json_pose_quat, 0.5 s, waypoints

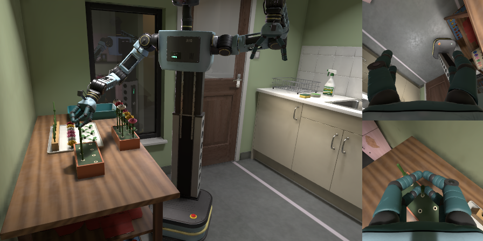R 614 -360 220, 76 -5 -65, -7 -100 0, 0, tips 19 -7 131, 19 7 130, -19 9 132, -19 -9 132. L 405 451 547, 0 0 -100, 0 -100 0, 112, tips 19 66 131, 19 -66 131, -19 -66 131, -19 66 131. Base. Camera 1543 379 578, -93 -24 -29, -26 96 3
{"right": {"position": [0.614, -0.360, 0.220], "rotation": [0.015, 0.907, -0.033, 0.420], "gripper": 0.000, "thumb": [0.019, -0.007, 0.131], "index": [0.019, 0.007, 0.130], "middle": [-0.019, 0.009, 0.132], "ring": [-0.019, -0.009, 0.132]}, "left": {"position": [0.405, 0.451, 0.547], "rotation": [0.000, 1.000, 0.000, -0.001], "gripper": 0.112, "thumb": [0.019, 0.066, 0.131], "index": [0.019, -0.066, 0.131], "middle": [-0.019, -0.066, 0.131], "ring": [-0.019, 0.066, 0.131]}, "base": [0.000, 0.000, 0.000]}

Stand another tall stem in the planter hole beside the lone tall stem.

{"right": {"position": [0.615, -0.359, 0.198], "rotation": [0.015, 0.907, -0.034, 0.420], "thumb": [0.019, -0.006, 0.130], "index": [0.019, 0.005, 0.131], "middle": [-0.019, 0.003, 0.130], "ring": [-0.019, -0.003, 0.130]}, "left": {"position": [0.406, 0.450, 0.547]}}
